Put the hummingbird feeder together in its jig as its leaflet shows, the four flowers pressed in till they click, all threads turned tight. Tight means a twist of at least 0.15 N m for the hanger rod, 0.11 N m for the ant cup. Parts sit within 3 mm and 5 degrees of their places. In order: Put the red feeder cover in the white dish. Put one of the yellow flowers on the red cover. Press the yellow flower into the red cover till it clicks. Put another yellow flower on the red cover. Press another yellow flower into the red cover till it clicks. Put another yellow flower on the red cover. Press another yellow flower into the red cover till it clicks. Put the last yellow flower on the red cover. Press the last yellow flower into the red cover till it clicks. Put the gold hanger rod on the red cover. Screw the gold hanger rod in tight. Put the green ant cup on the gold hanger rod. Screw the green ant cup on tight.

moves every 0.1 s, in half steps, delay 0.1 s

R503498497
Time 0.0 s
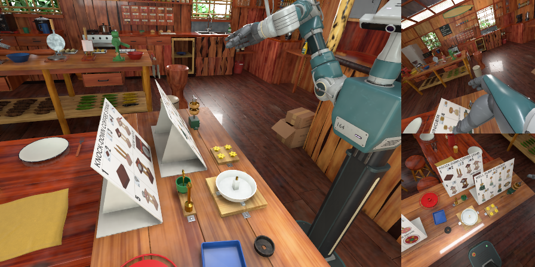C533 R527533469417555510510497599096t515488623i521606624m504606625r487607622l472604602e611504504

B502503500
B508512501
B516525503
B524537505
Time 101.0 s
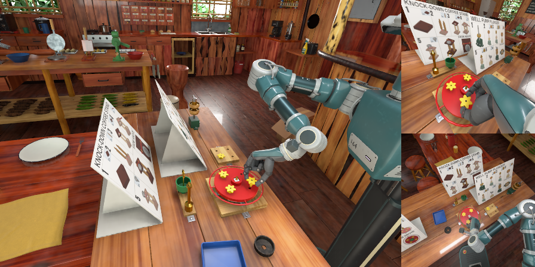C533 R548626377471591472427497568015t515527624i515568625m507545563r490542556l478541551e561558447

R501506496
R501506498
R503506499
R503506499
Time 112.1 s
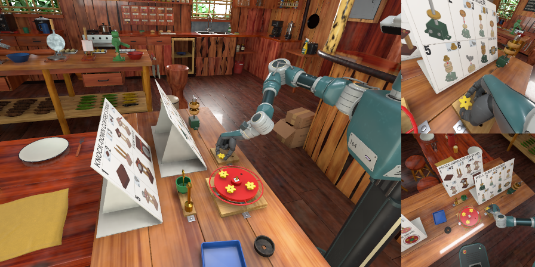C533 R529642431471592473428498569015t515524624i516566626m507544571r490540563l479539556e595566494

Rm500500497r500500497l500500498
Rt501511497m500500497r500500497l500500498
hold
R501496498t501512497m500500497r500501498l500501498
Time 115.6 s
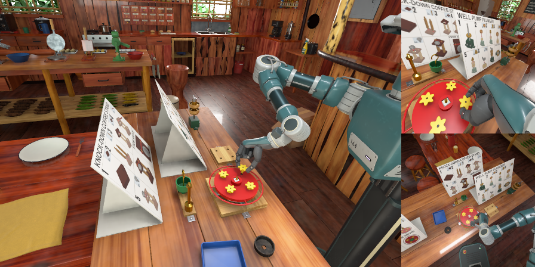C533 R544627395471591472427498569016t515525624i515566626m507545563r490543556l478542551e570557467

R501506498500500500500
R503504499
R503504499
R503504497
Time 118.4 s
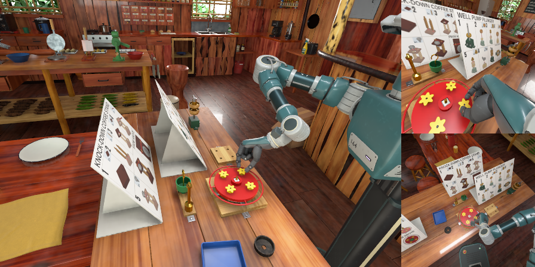C533 R544627395471592472427498569008t515530625i516562626m506543575r490540566l479539560e570557467

Rt500505500i501494500
R503502499t500505500i501494500
R503504497t499505500i500494500
R503506497t499505500
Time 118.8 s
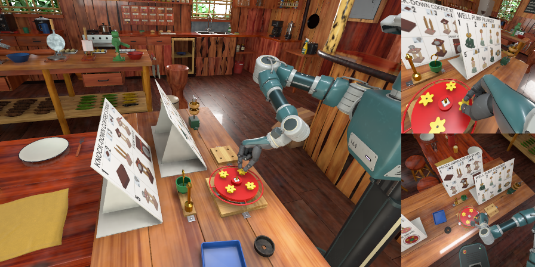C533 R544627395471591472427498569000t515535625i517555626m506543575r490540566l479539560e570557467

R501508498t500505500
R501508498t500502499
R503510499t501507498i501493498m500500498r500500499l500500499
R501512498t501511496i502489496m500500497r500500497l500500497
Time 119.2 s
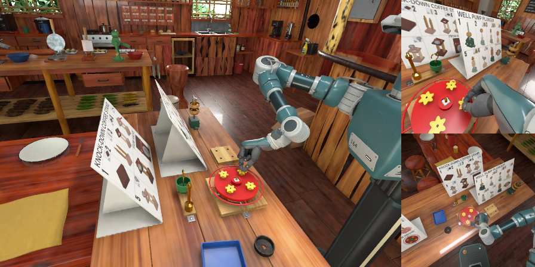C533 R544628395471591472427498569000t515539625i517552626m506543575r490540566l479539560e570558467

R501514498t501512496i502487496m500500497
R500516500t501512496m500500497r500500497l501500497
R500518500m500500497r500500497l501501498
R498520499t500507498i501497499m500500497l501500498
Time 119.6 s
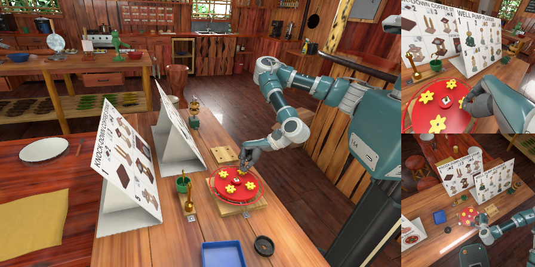C533 R544628395470591472427498568000t516539625i517549625m506543571r490540563l479540557e570559467

R498524499t499506498i501498499m500500497r500501498l500500498
Rm500500499r500501500l500500499
Rm500500501l500500501
R496522499t498507497i500496498l500500501
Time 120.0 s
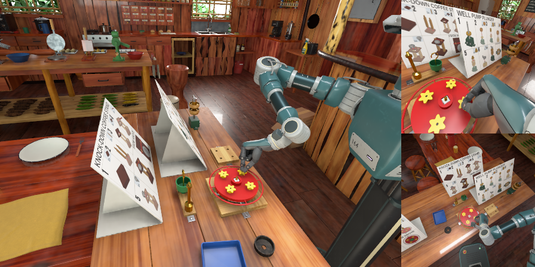C533 R544629395470591471427498568000t517539624i518550625m506544568r490541561l479540555e570559468

R496516499i501496498
R496512499t499508497i501495498m500500499r500500499l500500499
R499506497t499511496i502493497m500500497r500501498l500501498
R499502497i501494497r500500497
R501498498i501494497m500500497r500501497l500501498
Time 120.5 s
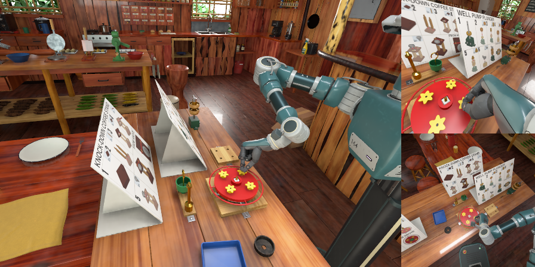C533 R544628395471591471427498568000t516538624i518548625m506544568r490541560l478540555e570559468

R501494498i500495497m500500497l500501498
R503490499t499503498i499503500r499501498l500501498
R505488497i499503500m500501500r499501500l501500500
R503492497i500503500m500501502r500500501l501499501
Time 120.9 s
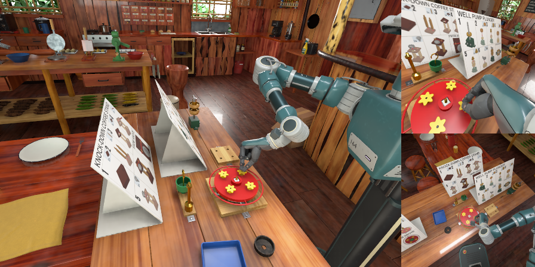C533 R543627395471592472427498569000t515538624i519548625m506544564r490542557l478542552e570558468

Ri500503500m500500503r500499502l501499502
Ri500503500r500499502
Rt500503499i500503500m500500502r500500502l500500502
R503498499
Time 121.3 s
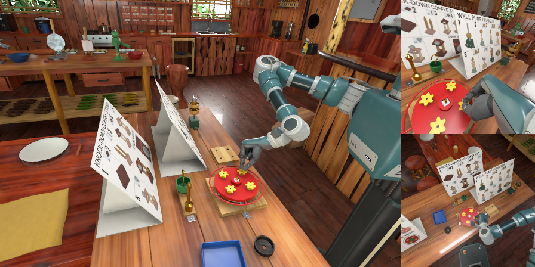C533 R544626395471592472427498569000t515538623i518549625m506544567r490541559l479541554e570557467

R503492497500502500500t500494500i500512502m500500502r500500502l500500502
R501486496t499480501i498528504m500499505r500500503
R500488494500504500500t500473501i498532502m500500506r500501503l500500502
R498492493500506500500i497527499m500500505r500500502
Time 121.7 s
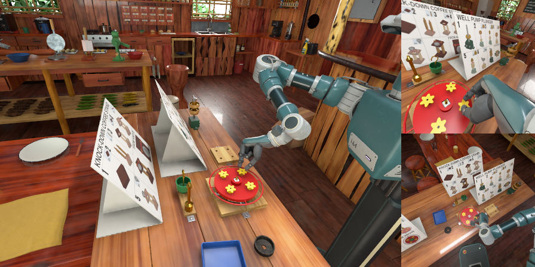C533 R543625394470591472428498569012t514526624i518564628m506543571r490542562l478541556e570557467

R498496493500506500500t500489500i498515498r500500502l500500502
R500498494500506500500t500497500i499504498
R501500492500506500500t500501500
R501500492500506500500i500498499r500499501l500499501
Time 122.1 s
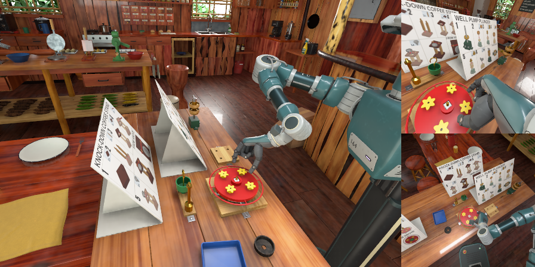C533 R543624393469591473431498573038t514510624i515583627m506544574r490542564l478541558e569556465

R500500494500506500500i500499499
R500500494500506500500r500499501
R500500494500506500500i500499500r500499501l501499501
R498500493500506500500t500501500
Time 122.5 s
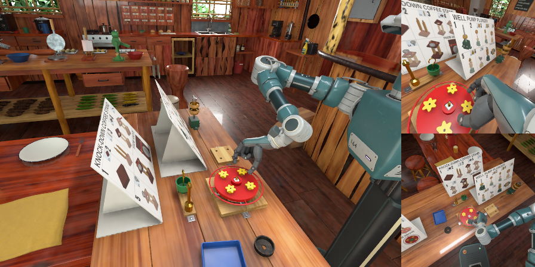C533 R542624392468591475435498576036t515512624i515581625m506544574r490541565l478540559e567557463

R498500493500506500500
R501500492500506500500
R501498492500506500500
R500498494500506500500
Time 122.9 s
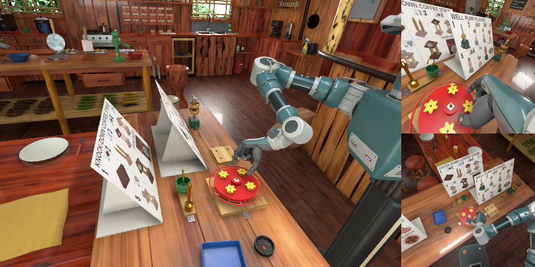C533 R542624391467591476438499579035t515513624i515581626m506544574r490540566l479539560e566557460

R500500494500506500500
R500500494500506500500e496496488
R499500491500506500500e495488484
R499500491500506500500e496484482
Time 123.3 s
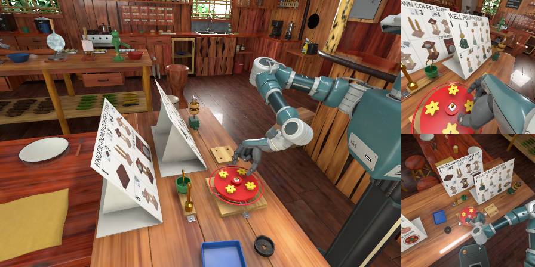C533 R541624390466591477442499581035t515513624i515581626m506544574r490540566l479539560e565557458

R501500492500506500500e496484486
R500498494500506500500e497486489
R500500494501506498500e497494491
R498500493500506500500e497494491
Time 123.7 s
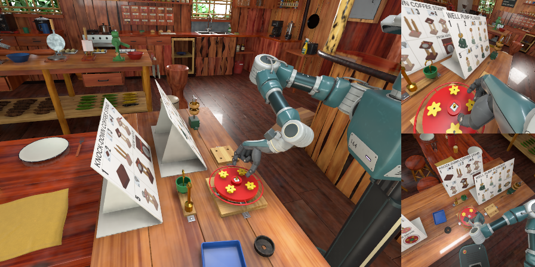C533 R541624389466592479446499584035t515513624i515581626m506544574r490540566l479539560e564554453

R498500493500506500500e497492484
R500498494500506500500e498488487
R501498492500506500500e498484487
R501500492500506500500e497486482
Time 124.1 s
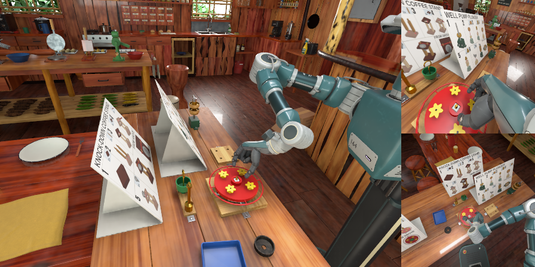C533 R540624388465591480450499587035t515513624i515581626m506544574r490540566l479539560e563551450

R498500493500506500500
R500500494500506500500
R500500494500506500500
R500500494500506500500
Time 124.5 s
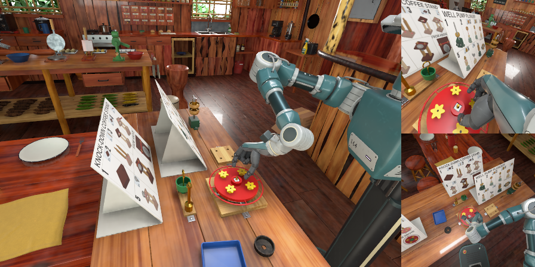C533 R539624387464591482454499589035t515513624i515581626m506544574r490540566l479539560e563550448

R501500492500506500500e498494487
R501498492500506500500e499486485
R499498496
hold
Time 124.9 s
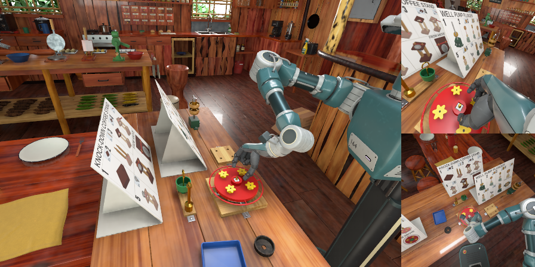C533 R539624386463591483458500591035t515513624i515581626m506544574r490540566l479539560e562549445

hold
hold
R502500494500502500500
R501500492500504500500
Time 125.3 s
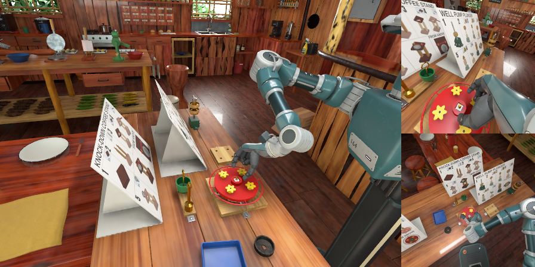C533 R539624386463591483458500591035t515513624i515581626m506544574r490540566l479539560e562549445

R501500492500506500500e498494487
R500498494500506500500e501486485
R498498493500506500500e501484484
R498498493500506500500e501486484
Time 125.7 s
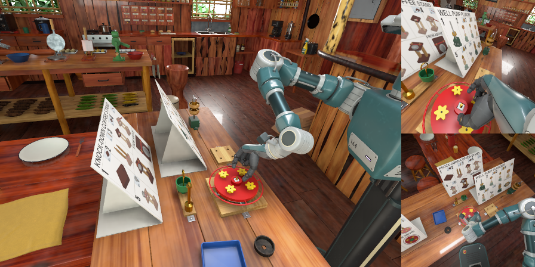C533 R538624385463591485462500592035t515513624i515581626m506544574r490540566l479539560e562548442

R500500494501506498500e499492489
R500500494500506500500
R501500492500506500500
R501502492500506500500
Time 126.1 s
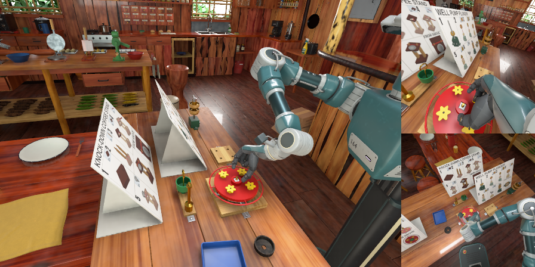C533 R538624384462591486466500594035t515513624i515581626m506544574r490540566l479539560e562546439

R498508493500506500500
R498514493500506500500
R501520496
R501524496
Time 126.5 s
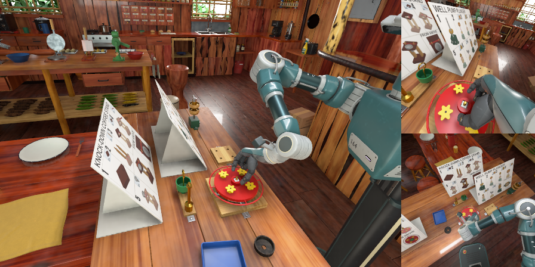C533 R537627383462592488470500595035t515513624i515581626m506544574r490540566l479539560e560549437

R501524498
R503522499
R503514499
hold
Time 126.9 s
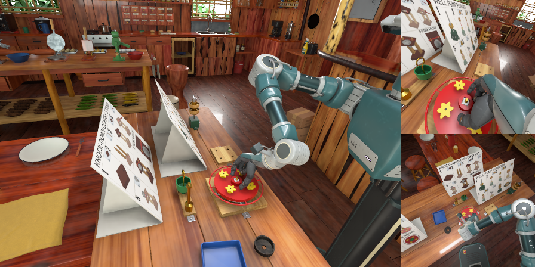C533 R537632383462592488470500595035t515513624i515581626m506544574r490540566l479539560e560551436

hold
Rt500502500i499497499
Rt500505500i499495499
Ri500495500
Rt500504500i500495500
Rt500504500i500496500
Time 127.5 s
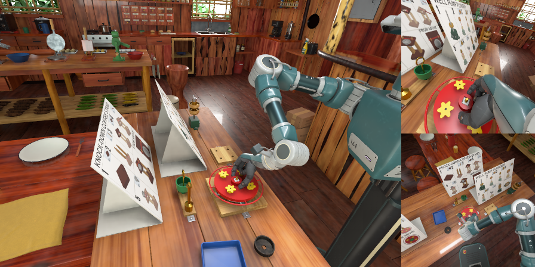C533 R537632383462592488470500595028t515517624i515576625m506544574r490540566l479539560e560551436

Ri500495500
Rt500504500i500496500
Rt500504500i500496500
Rt500504500i500501500
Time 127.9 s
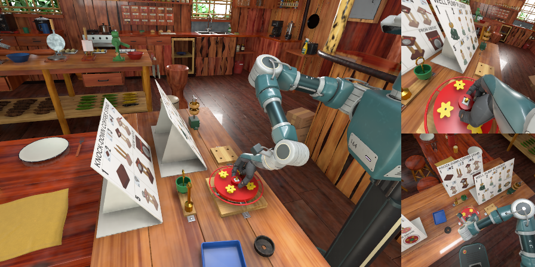C533 R537632383462592488470500595022t515521624i515572625m506544574r490540566l479539560e560551436

Rt500499500i500499500
Rt501504499i501494499m500500499r500500499l500500499
Rt501510498i501488498m500500497r500500497l500500497
Rt501514497i502485497l501500497
R503498497500494500500m500500497r500500497
R503498497500490500500t501514497i501486497m500500497r500500497l501501497
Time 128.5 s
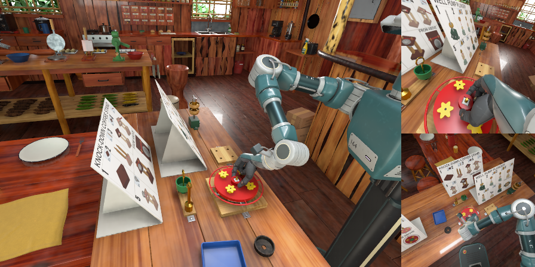C533 R537632383462592488470500595019t515523624i515571625m506544572r490540563l479539557e560551436

R503498499500492500500i501486497m500500497
Rt501510498i501489498l500500499
Rt500504499i501497499m500500501r500500501l500499501
Rt500499500i501501500m500500502r500500502
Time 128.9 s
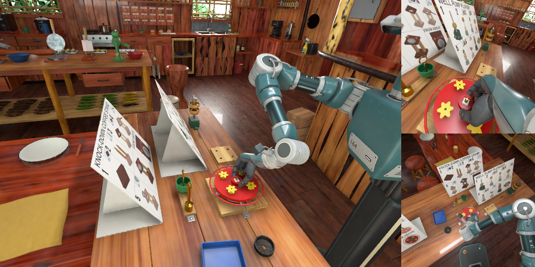C533 R537632383463592486465500594020t515523624i515571625m506544569r490540561l479539555e560551437

Rt500499500i501502500l500500501
Rt500498500i500502500
Rt500498500i500502500
Rt500494500i500505500m500500501l500500501
Ri499505500m500500502r500500502l500500502
Rm500500503
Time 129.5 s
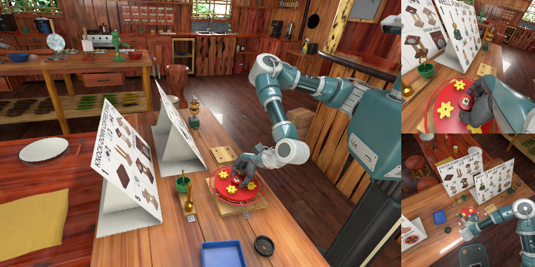C533 R537632383463592486465500594027t515518624i516576625m506544571r490540563l479539557e560551437

Rt500498500r500500502l500500502
Ri500501500m500500502r500500502
hold
R501498498
R501488498
R501476498
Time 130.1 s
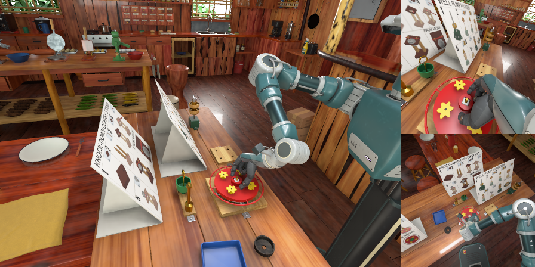C533 R537632383463592486465500594031t514515624i515579625m506544574r490540566l478539559e560551437

R503470499
R504472499l501500501
R503482499
hold
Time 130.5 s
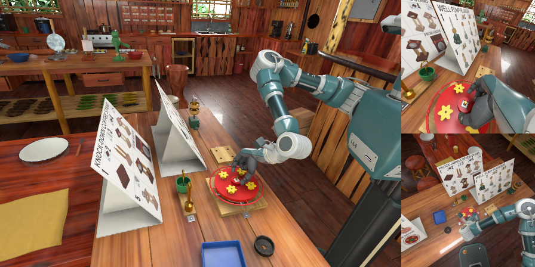C533 R537625383463592486465500594031t515515624i515579625m506544574r490540566l479539559e561547439

hold
hold
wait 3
Rt500499501i500502501m500500501
Rt500493501i502508501m499501511
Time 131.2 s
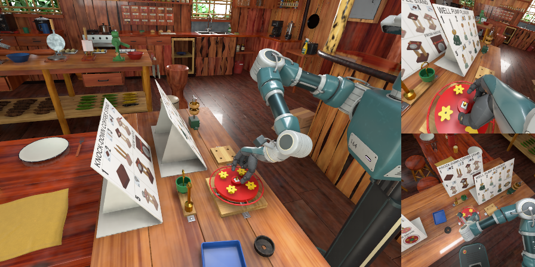C533 R537625383463592486465500594032t514514624i515580626m506544574r491540566l479539560e561547439

Rt500484501i505517501m499514535
Rt501478499i506519500m499537547
Rt501480498i504516498m501557537
Ri504510497m501544516
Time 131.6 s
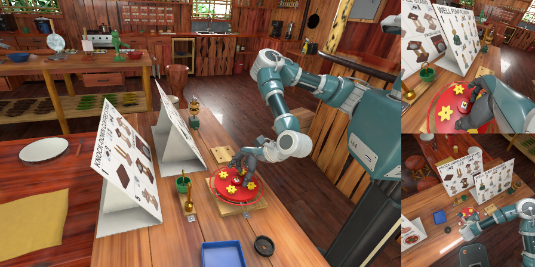C533 R537625383463592486465500594071t515496625i520598626m505566618r491540566l479539560e561547439

Rm501527502
Ri502503499m501512499
hold
Rm500503500
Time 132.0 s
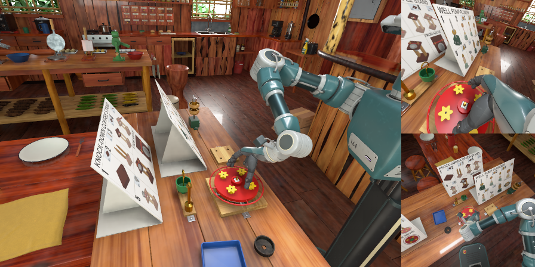C533 R537625383463592486465500594096t515488623i523606624m507605625r491540566l479539560e561547439

hold
hold
R503480497t500507501i500493501m500497500
R501458496t500513501i500487501m500491500
R501434498t500515501i500485501m500488500
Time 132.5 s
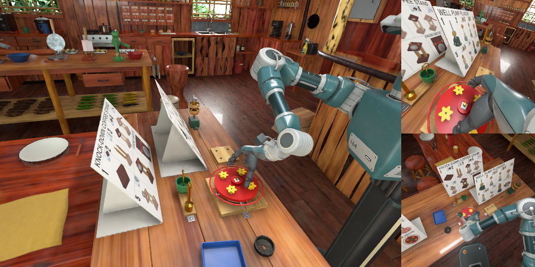C533 R537623383463592486465500594096t516492624i523601625m506605625r491540566l479539560e561546439

R499422497502498501500t499513500i500487500m500488500
R486428491505488497500t499513500i500487500m500488500
R472442482506478494500t500514500i500488500m500488500
R463466479508472494500t500515500i500488500m500488500
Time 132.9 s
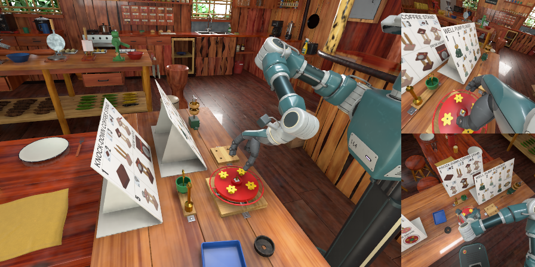C533 R535608382465593486460499592062t515509624i523583625m506589625r491540566l479539560e565538441

R457486477510468495500i500490500m500488500
R458494475511466493500t500502500i500495500m500488500
R458494475511466493500t500502500i500497500m500495500
R458494475511466493500t500498500i501500500
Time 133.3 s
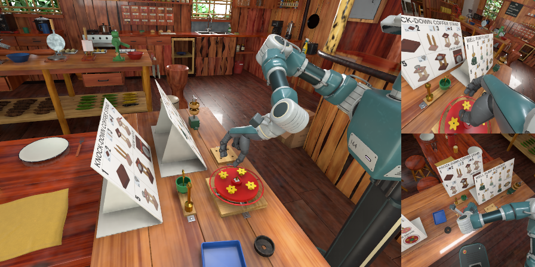C533 R526605378474595485439496579038t515520624i523573625m506574625r491540566l479539560e566535442

R458494475511466493500t500504500i500498500m500500499r500500499l500500499
R458494475511468493500t500501500i500499500m500498500r499500500l499500500
R458494475511468493500t500504500i500498500m500498500
R458496475510466495500t501509498i500496499m500495499r500501498l500500498
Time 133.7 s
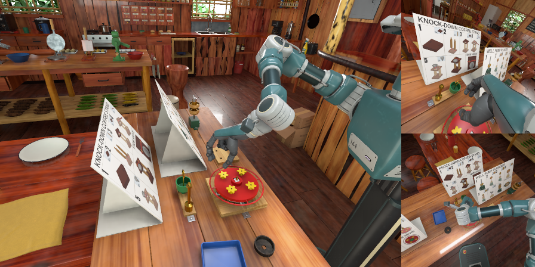C533 R516604373484598488421494561035t515522624i523571625m506573625r490540566l478539559e566536441

R460496476508466494500t500500499i500501500m500499500r500501500l501500500
R460494476509466492500t500498500i500501500
R458494475511466493500r500500501
R458494475511468493500
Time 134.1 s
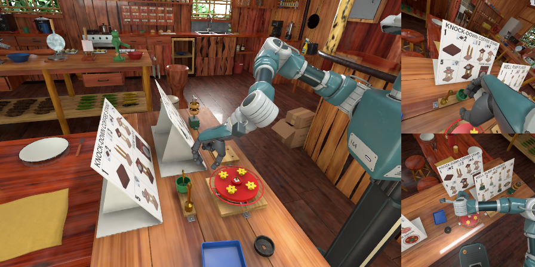C533 R507603368492599492408496539032t515524624i524571625m506571625r490541566l479539559e564538439

R460496476509468492500
R465506478508470494500
R471516480508476496500
R481528487505484497500
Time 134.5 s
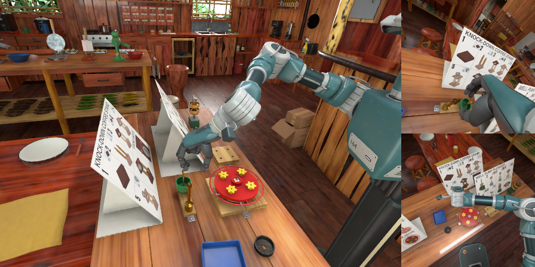C533 R499603364499600499401499517033t515523624i524571625m506571625r490540566l479539559e563541435

R492534493
R499522497
hold
hold
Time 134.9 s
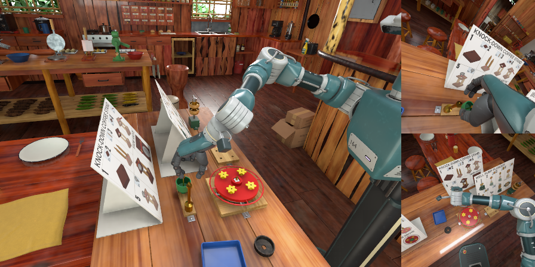C533 R496609363500600500401500512033t515523624i524571625m506571625r490540566l479539559e561544432

hold
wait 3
R501514498
R499530497
R499540497
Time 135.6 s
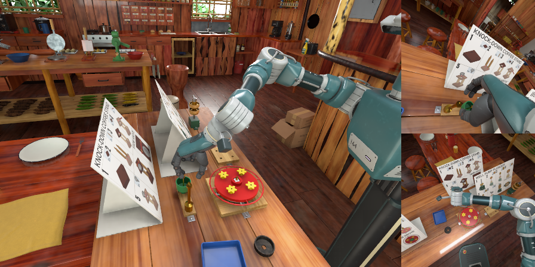C533 R496610363500600500401500512033t515523624i524571625m506571625r490540566l479539559e561545432

R499540497
R501534498
R503524499
R503514497
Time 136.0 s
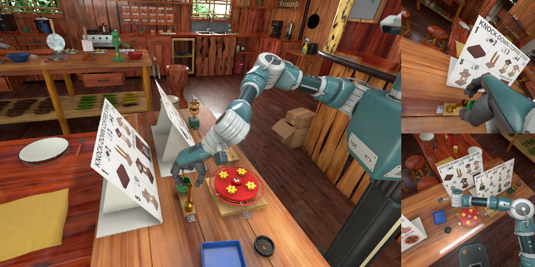C533 R496619363500600500401500512033t515523624i524571625m506571625r490540566l479539559e560550432

hold
R503500499
Rt500503500i500498500m500498500
R503498499t500505500i500496500m500496500
R503496499m500496500
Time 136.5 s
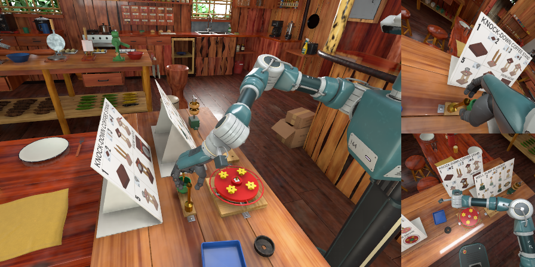C533 R496620363500600500401500512032t515523624i524570625m506571625r490540566l479539559e559550432

Rt500504500i500496500m500496500
Rt500504500i500496500m500495500
Ri500496500
Rt500503500i500496500m500495500
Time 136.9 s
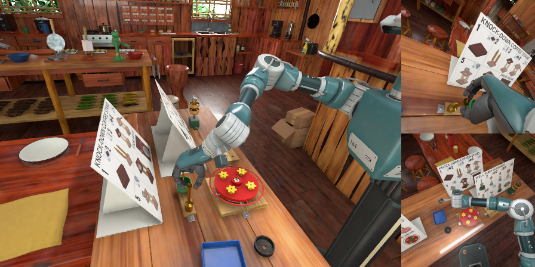C533 R496620363500600500401500512022t515529624i524565625m506565625r490540566l479539559e559550432

Rt500503500i500496500m500495500
Rt500503500i500496500m500495500
Rt500504500i500496500m500495500
Rt500499500i500496500m500501500
